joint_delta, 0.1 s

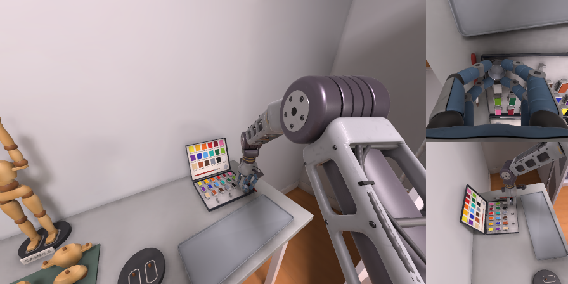R joints -22 44 83 0 53 -114, 924 239 33, 1 0 -100, -72 70 -1, 15, tips 18 -16 145, 18 15 145, -18 14 146, -18 -14 145. Torso joints 244. Base. Head 18 24. Camera 337 219 521, 87 29 -40, 31 -95 0

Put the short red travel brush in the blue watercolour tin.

R500486493500521500501i500501500m500502500r500499500
